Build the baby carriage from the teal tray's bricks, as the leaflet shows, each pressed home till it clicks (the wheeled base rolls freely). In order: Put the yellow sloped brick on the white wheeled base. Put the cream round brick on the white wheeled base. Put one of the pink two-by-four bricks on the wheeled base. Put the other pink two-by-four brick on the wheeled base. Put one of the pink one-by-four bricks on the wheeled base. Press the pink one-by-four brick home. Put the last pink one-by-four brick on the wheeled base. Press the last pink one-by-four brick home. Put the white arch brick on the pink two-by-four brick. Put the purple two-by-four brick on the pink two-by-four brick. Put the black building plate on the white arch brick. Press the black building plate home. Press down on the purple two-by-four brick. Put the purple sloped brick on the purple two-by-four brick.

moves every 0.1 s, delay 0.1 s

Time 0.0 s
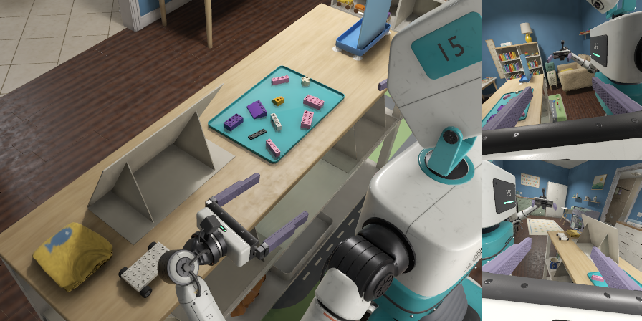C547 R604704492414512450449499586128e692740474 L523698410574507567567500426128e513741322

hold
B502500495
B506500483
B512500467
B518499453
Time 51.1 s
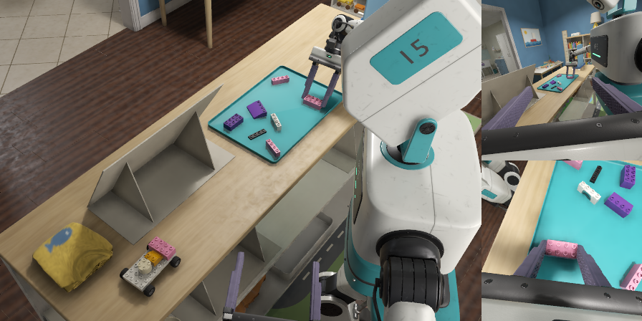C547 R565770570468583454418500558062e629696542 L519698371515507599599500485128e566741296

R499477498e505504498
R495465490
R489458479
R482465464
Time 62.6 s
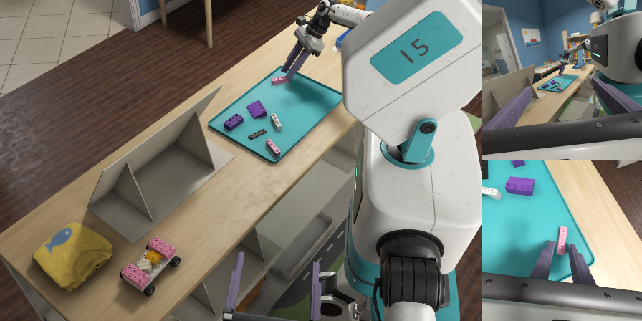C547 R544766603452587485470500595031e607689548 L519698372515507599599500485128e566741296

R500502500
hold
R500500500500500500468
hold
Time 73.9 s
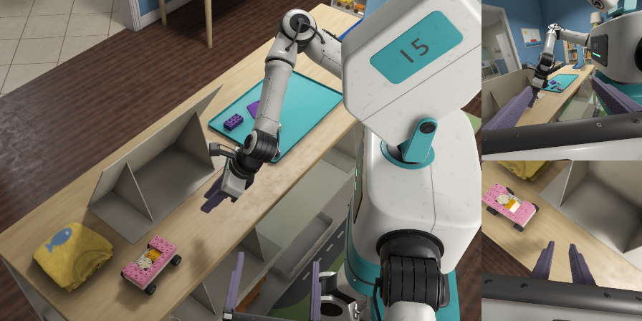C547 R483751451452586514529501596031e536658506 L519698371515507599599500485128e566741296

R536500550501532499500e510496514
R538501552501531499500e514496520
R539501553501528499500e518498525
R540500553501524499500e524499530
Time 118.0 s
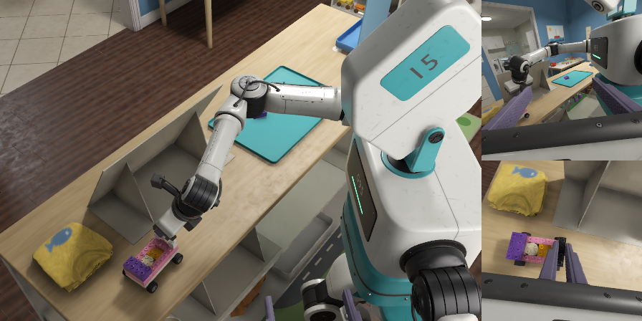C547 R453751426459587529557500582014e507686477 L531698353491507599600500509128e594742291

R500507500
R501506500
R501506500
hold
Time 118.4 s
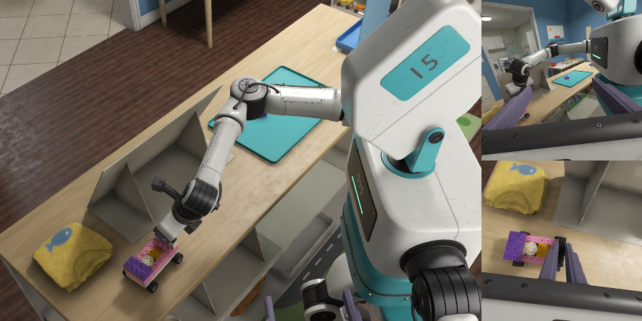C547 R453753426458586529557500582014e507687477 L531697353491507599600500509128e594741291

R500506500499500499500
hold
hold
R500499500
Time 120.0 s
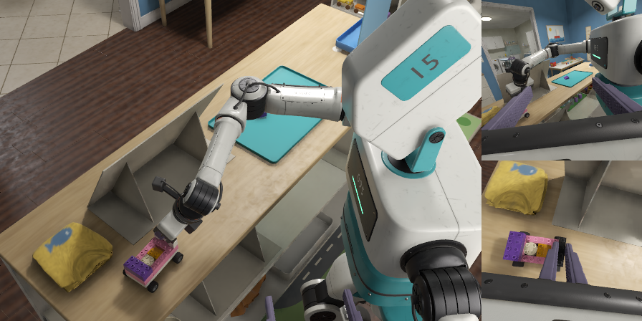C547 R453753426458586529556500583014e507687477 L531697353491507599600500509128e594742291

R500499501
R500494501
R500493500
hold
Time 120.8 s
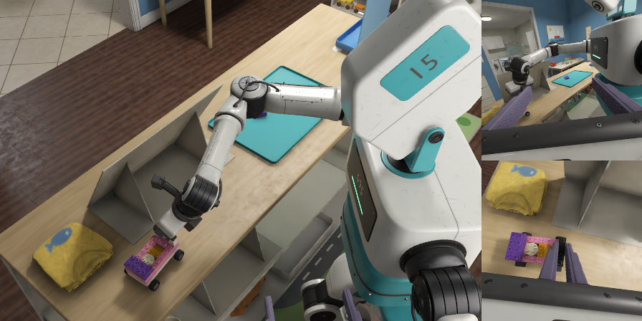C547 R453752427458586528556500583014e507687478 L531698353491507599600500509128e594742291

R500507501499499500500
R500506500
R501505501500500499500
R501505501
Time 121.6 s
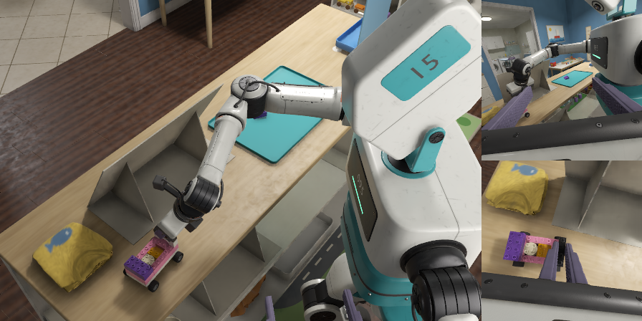C547 R453753427458586528555500584014e507687479 L531698353491507599600500509128e594742291

R500493500500500500500
R500496500
hold
hold
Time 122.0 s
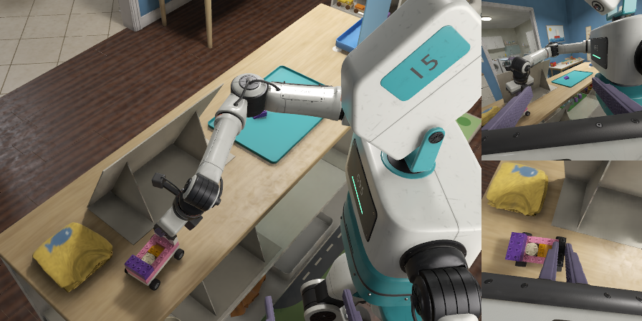C547 R453751427458587528555500584014e507686479 L531697353491507599600500509128e594742291

R500503501500499500500
R500506501
R500507501500499500500
R501506501
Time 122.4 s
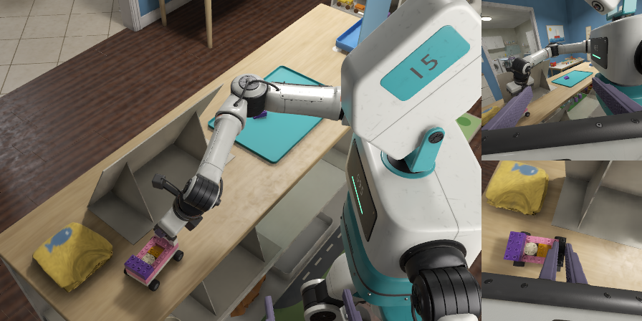C547 R453753427458586527554500584014e507687479 L531697353491507599600500509128e594742291

R501505501
R501505501500500499500
hold
hold
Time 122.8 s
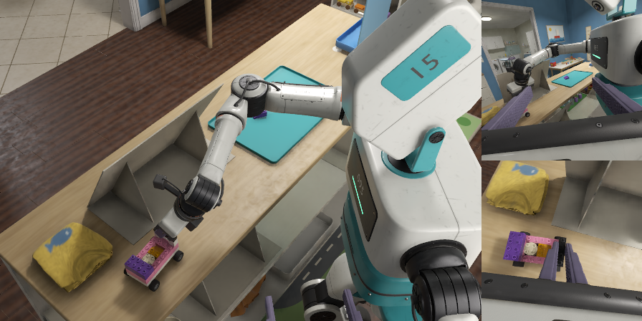C547 R453753427457586527554500584014e507687480 L531698353491507599600500509128e594742291

R500499500
R500494500
R500493500500500500500
R500496500
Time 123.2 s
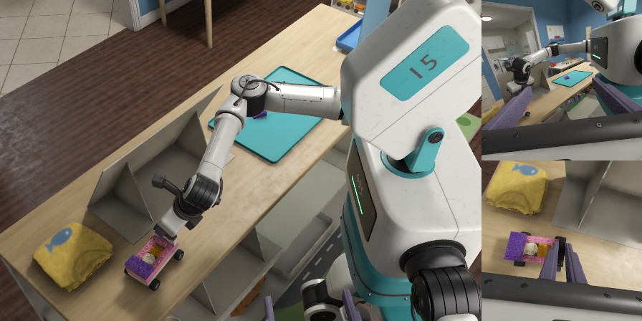C547 R453751427458587527554500584014e507687480 L531698353491507599600500509128e594742291

hold
hold
R500503501500499500500
R500506502
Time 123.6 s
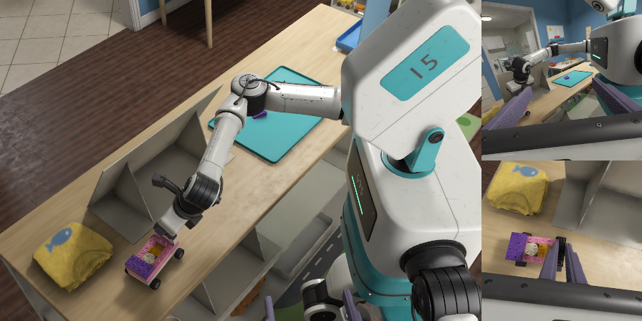C547 R453752427458587527553500585014e507687480 L531697353491507599600500509128e594742291

R500507502500499500500
R501506500
R501505500500500499500
hold
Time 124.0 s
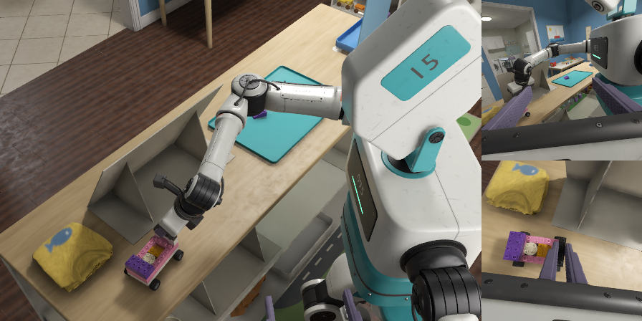C547 R453753428457586526553500585014e507687480 L531697353491507599600500509128e594741291

hold
R501498500
R500494500500500500500
R500493500
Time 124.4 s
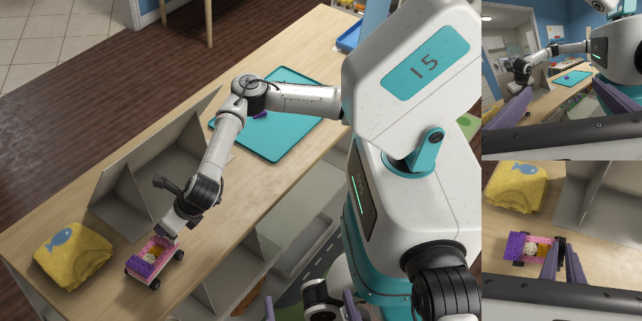C547 R453752428458587526553500585014e507687480 L531698353491507599600500509128e594742291

R500496500
hold
hold
hold
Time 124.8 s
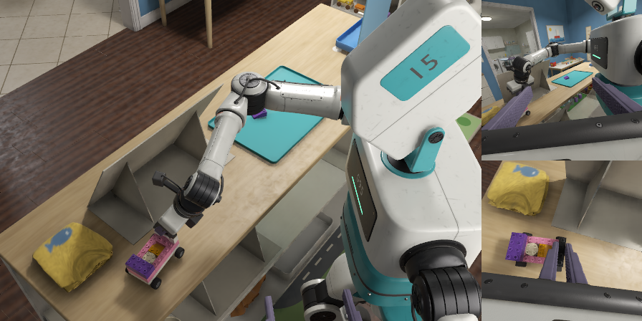C547 R453751428457586526553500585014e507687480 L531698353491507599600500509128e594742291

hold
hold
R500502500
R500503500
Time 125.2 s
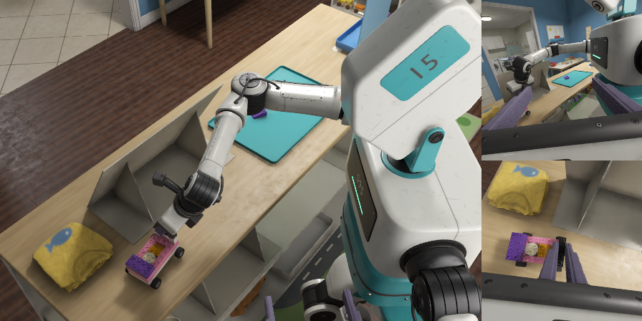C547 R453751428457586526553500585014e507687480 L531698353491507599600500509128e594742291

R500504500
R500504500500500500510
R500503500500500500509
hold
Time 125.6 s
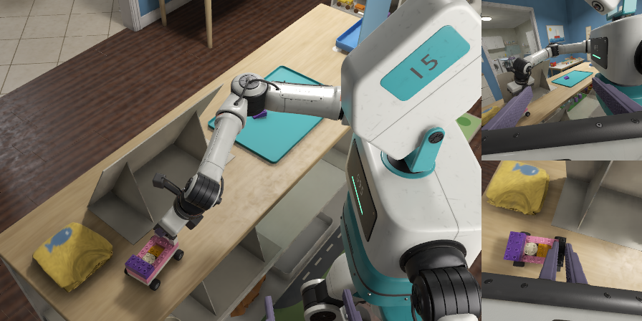C547 R453753428457586526553500585025e507687480 L531698353491507599600500509128e594742291

hold
hold
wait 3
R499495498501500499540
R497491495501500499540
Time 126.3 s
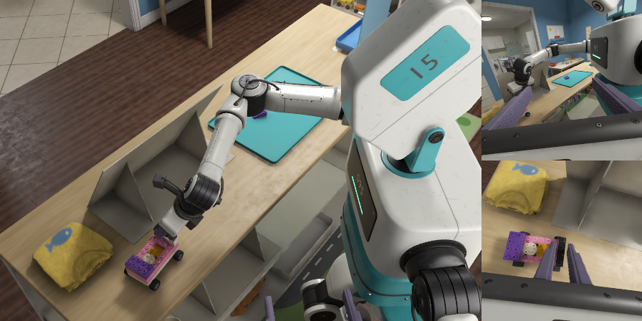C547 R453752427458587527553499585023e507687480 L531698353491507599600500509128e594742291

R494493490502500499540
R492498487503500498540
R491501485504499498540
R491501485504499498530
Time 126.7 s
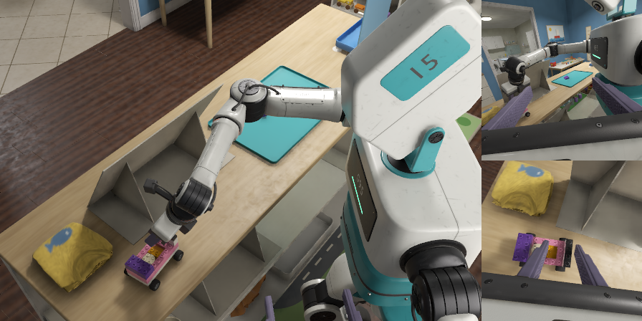C547 R450751422460587530552494585063e506686471 L531698353491507599600500509128e594742291

R491501486503500499500
R492501488502500499500
R495504493499500501500
R499506498497500502500
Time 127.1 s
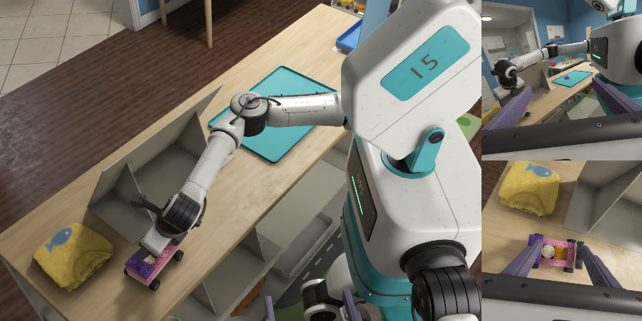C547 R447752417461586533552491585085e507687462 L531698353491507599600500509128e594742291

R500508501
R501508500498499500500
R501511500
R502513500498500499500
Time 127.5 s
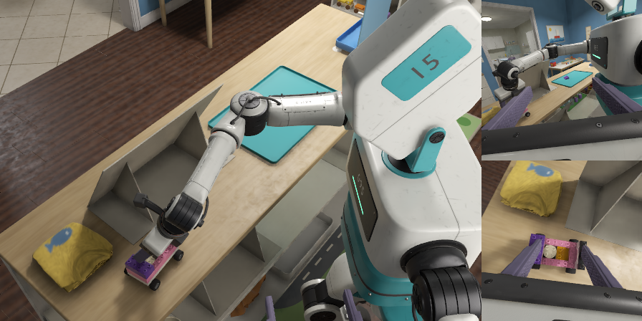C547 R447753418460586531552494585086e506688464 L531697353491507599600500509128e594741291

R502514500497500499500
R502517499
R502517499
R502517499496500498500
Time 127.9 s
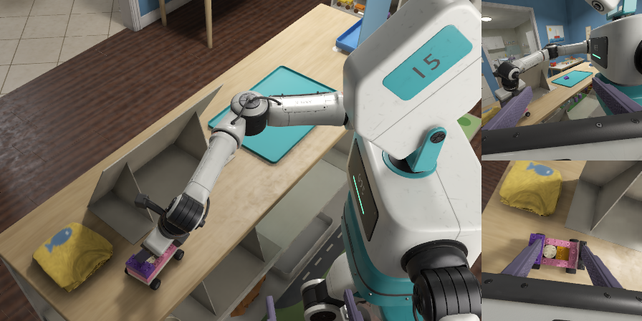C547 R447753418459586531552494585086e506688464 L531697353491507599600500509128e594742291

hold
hold
hold
R500508498497500500500
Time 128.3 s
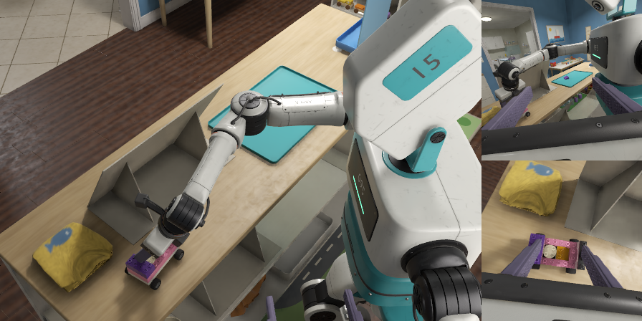C547 R447753418460586531552494585086e506688464 L531697353491507599600500509128e594742291

R499499498497500501500
R498488498
R501479502497501501494
R513479518498505500500
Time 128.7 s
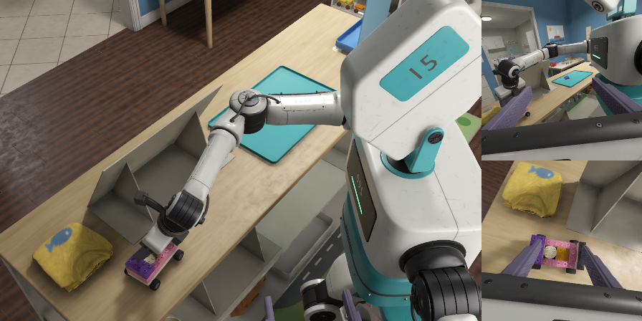C547 R447749418459586529552496585085e506686466 L531697353491507599600500509128e594742291

R524486535499509500500
R531494547499511500500
R536500552499513499500e507493548
R538502554500514499500e511486547
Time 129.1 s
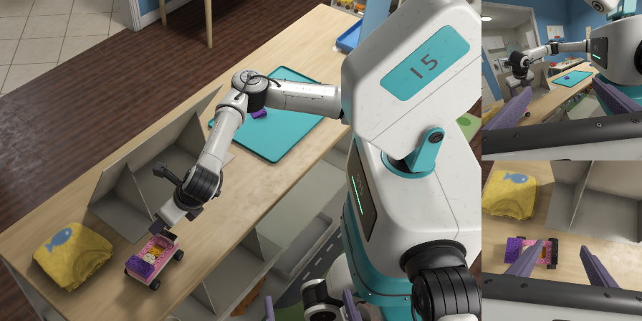C547 R460745436463587533564499576080e508683485 L531698353491507599600500509128e594742291

R538503554500514499500e514486545
R538503554500514499500e517486543
R538504554500514499500e520491543
R539504554500513499500e524498545
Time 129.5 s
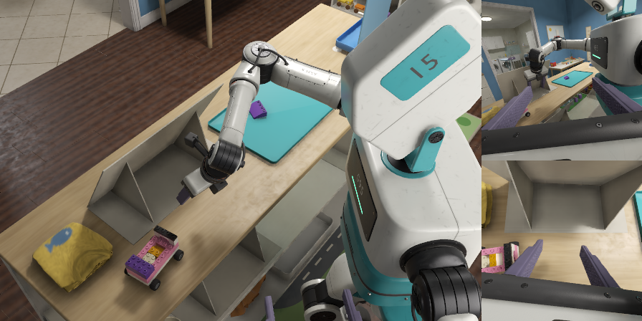C547 R476746459469587539578500562080e516677505 L531697353491507599600500509128e594741291

R539504554500513499500e527501543
R538503554500514499500
R538503554500514499500
R538503553500514498500
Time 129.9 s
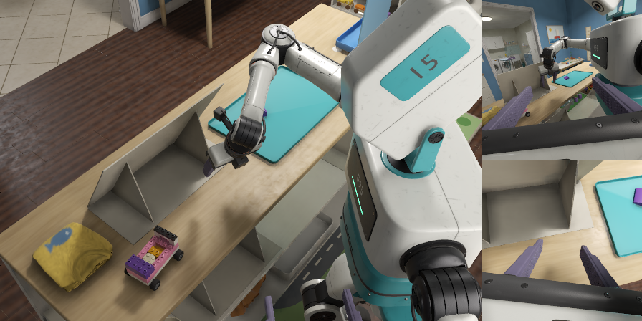C547 R493747482477588542589501546080e530679524 L531697353491507599600500509128e594742291

R538503553500514499500
R538504554500514499500
R537504555499514499500
R534505554498515499500
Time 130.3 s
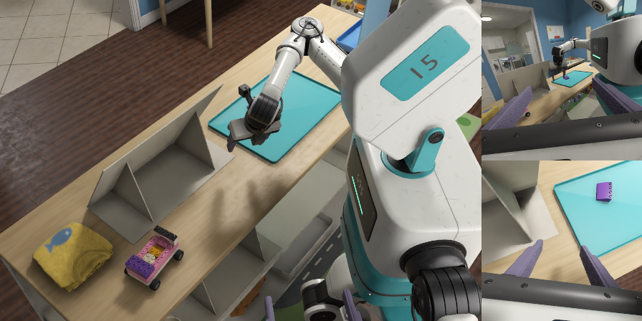C547 R509749505487589544596501527080e554684541 L531697353491507599600500509128e594742291

R532506554497516499500
R530508555496517499500
R528509556496519500500
R525510557495522500500
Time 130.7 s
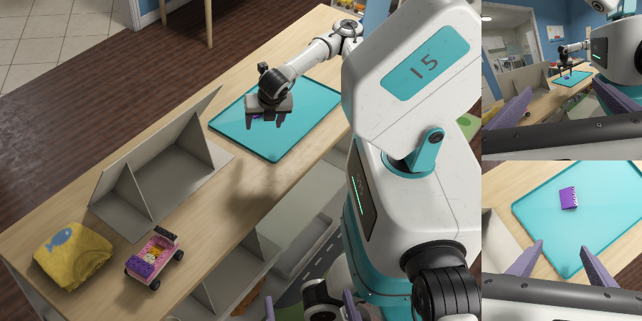C547 R523752529498592540600501501080e584691547 L531697353491507599600500509128e594742291

R520510555495524500500
R511509548497528499500e514504499
R502508539499531498500e490500501
R493506530501532498500e475496502
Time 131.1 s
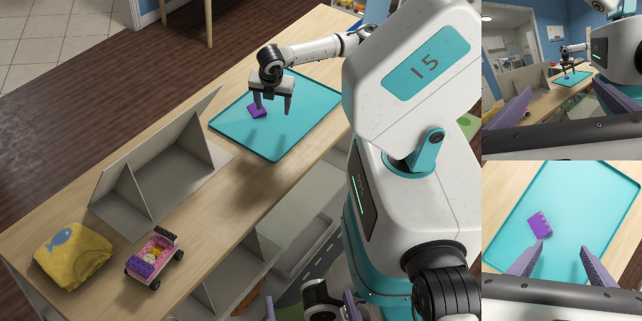C547 R529756550515594532592499461080e592693546 L531698353491507599600500509128e594742291

R489505524503533498500
R487504519504533498500
R485504516504532497500
R485504514504530497500
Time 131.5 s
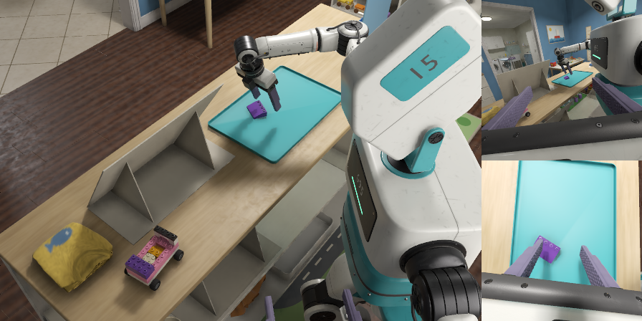C547 R524758559533592523562498421080e576690546 L531697353491507599600500509128e594742291

R486505513504527498500
R491509509503519499500
R495513505501510500500e486497497
R498509502501504500500
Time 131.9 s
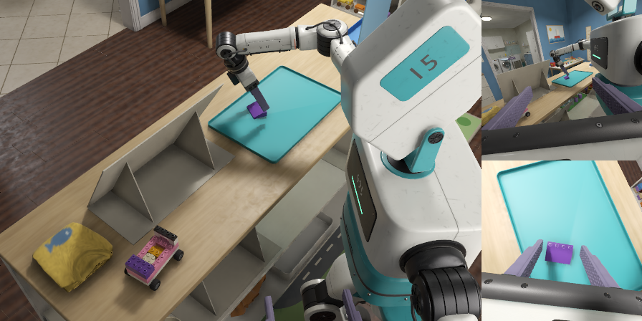C547 R520762563541590515535499406080e565689544 L531697353491507599600500509128e594741291

hold
hold
hold
R500507500
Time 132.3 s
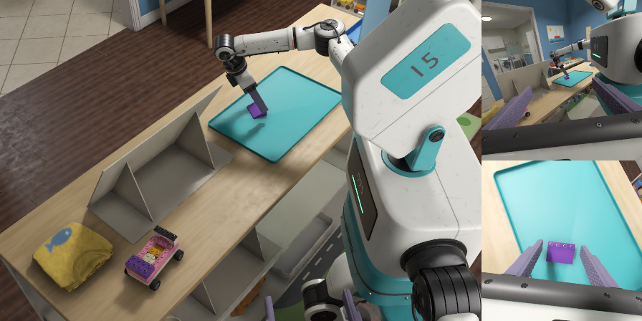C547 R519763563541590516534500406080e565689544 L531698353491507599600500509128e594741292

R500514500499499501500
R500517500
R499515500500499500500
R499509500
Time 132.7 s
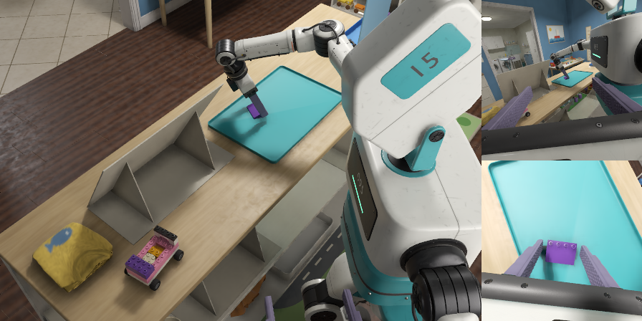C547 R519769563541590515536500407080e564690544 L531698353491507599600500509128e594741292

hold
hold
R501500500500500500460
R500500500500500500460
R500500500500500500460
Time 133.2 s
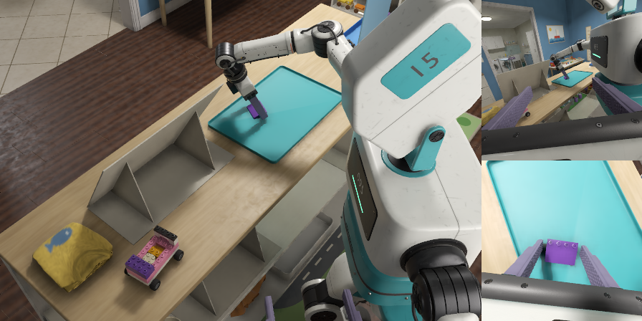C547 R519770563541590516536500407069e564690544 L531698353491507599600500509128e594741292

R500500500500500500460
R500500500500500500490
R500500500500500500490
R500500500500500500490
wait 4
R500489500
R502478499500498500500
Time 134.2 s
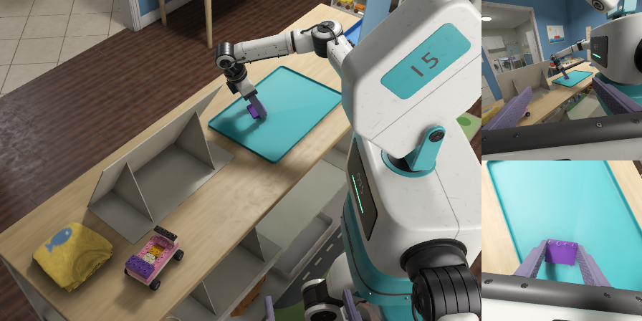C547 R519768563541590516536500407062e564689544 L531698353491507599600500509128e594741292

R508474495500488501500
R514477490499477501500
R517484487499470500500e536506505
R518492486499468500500e536509502
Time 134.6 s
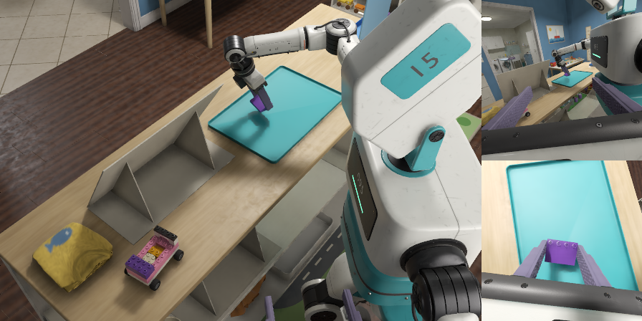C547 R524759559533591527562500422062e577690546 L531698353491507599600500509128e594741291

R517495485499467500500e537511501
R515495482498467500500e537509499
R511496478499467500500e532508498
R505496472499467500500e524507497
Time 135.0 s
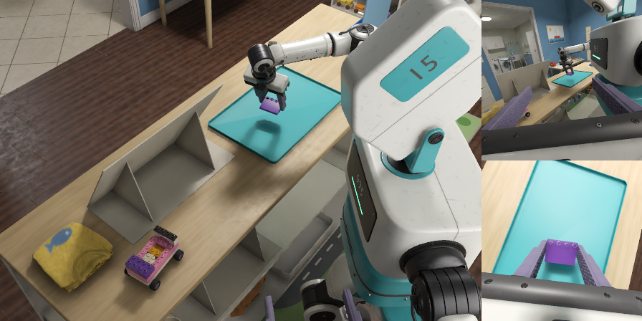C547 R530757551515591538593501462062e592694546 L531697353491507599600500509128e594742291

R496495464500468500500
R485493455501469500500
R475493449501472500500
R467493446501475500500
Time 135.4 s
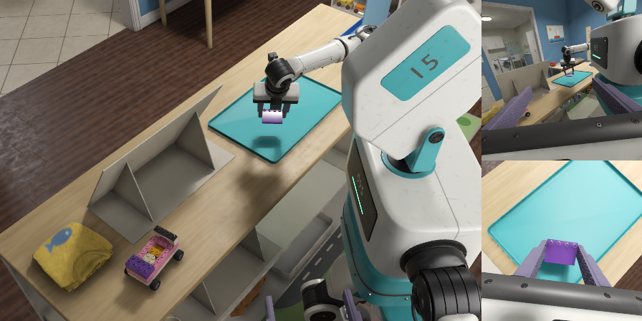C547 R524754533496590542600501508062e589693546 L531698353491507599600500509128e594742291

R464494445502476500500
R464494444502476500500
R464494444501474500500
R463494443500472501500e448485484
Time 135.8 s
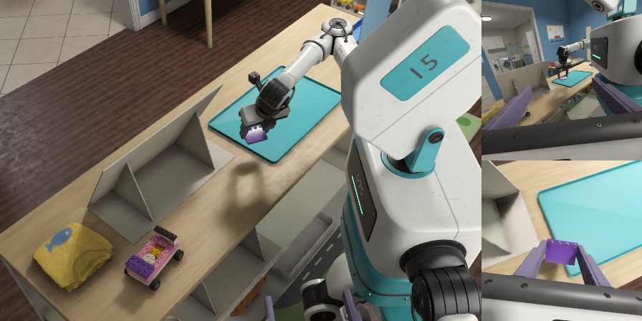C547 R508751509480589541590500544062e563687544 L531698353491507599600500509128e594742291

R462495443500471501500e452483481
R462495444500470500500
R462496444500468500500
R461496444499467500500
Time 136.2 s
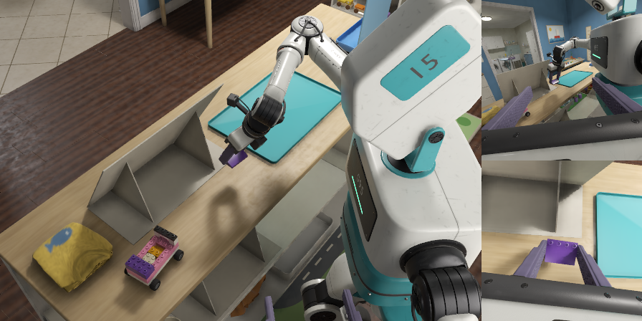C547 R492749484464589529561499579062e542681534 L531698353491507599600500509128e594741291

R461496444499466500500e474491480
R462495444499466500500
R463495444499466501500
R463496444499466500500
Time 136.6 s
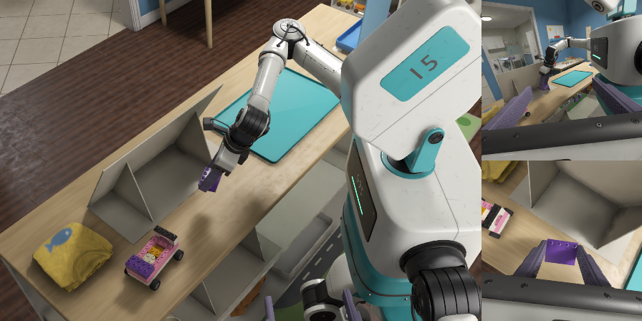C547 R476747459456589508514498599062e530678524 L531698353491507599600500509128e594742291

R463496445499466500500
R464496445499466500500e479499474
R464495445499467501500e479500472
R464495445499467501500e479503469
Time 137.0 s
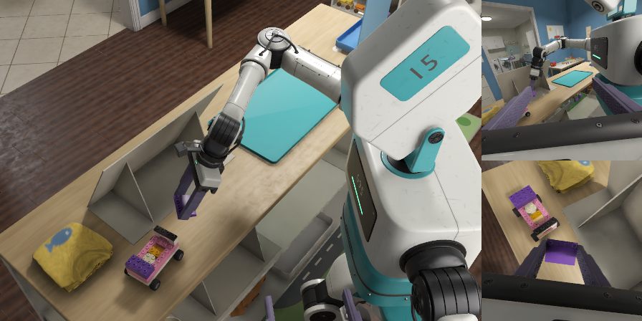C547 R460746435459590486464498593062e520678512 L531697353491507599600500509128e594741291

R465496445499466500500
R466495447499467500500
R468497451499470501500
R472500458499474501500
